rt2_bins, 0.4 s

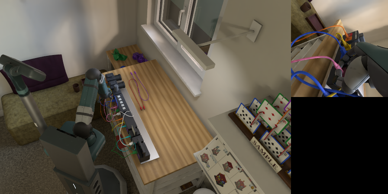R 625 132 827, 32 -26 -91, 77 63 10, 0, tips 17 36 106, 19 54 109, 6 45 63. Base. Camera -525 -606 2351, 62 23 -75, 38 -92 4

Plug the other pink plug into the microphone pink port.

0 129 128 127 128 128 128 255 128 128 128 128 128 128 128 128 128 128 128 128
